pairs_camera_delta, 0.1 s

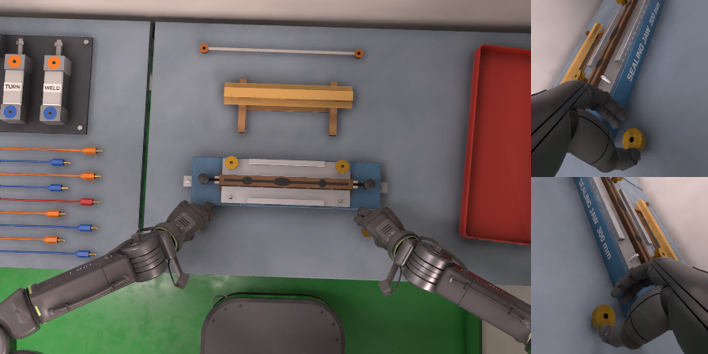R 218 110 1194, 0 11 99, -61 -79 9, 33, tips 12 17 104, 20 62 105, 5 62 105, -8 34 55, -18 33 50. L -141 98 1196, 0 11 99, -67 74 -8, 32, tips 13 -17 104, 20 -62 105, 5 -61 105, -8 -33 55, -18 -33 50. Base. Camera 1240, 0 -11 -99

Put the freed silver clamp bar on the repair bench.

R: position x=-22 y=-15 z=-32 rotation rx=+1.5 ry=-0.5 rz=+5.1 grip=-7 thumb thumb_x=+0 thumb_y=+4 thumb_z=+0 index index_x=+0 index_y=-4 index_z=+0 middle middle_x=+0 middle_y=-4 middle_z=+0 ring ring_x=+0 ring_y=+0 ring_z=+0 little little_x=+0 little_y=+0 little_z=+0 | L: position x=+23 y=-14 z=-32 rotation rx=+1.4 ry=+0.4 rz=-5.1 grip=-7 thumb thumb_x=+0 thumb_y=-4 thumb_z=+0 index index_x=+0 index_y=+4 index_z=+0 middle middle_x=+0 middle_y=+4 middle_z=+0 little little_x=+0 little_y=+0 little_z=+0 | base forward=+0 left=+0 turn_left=+0.0
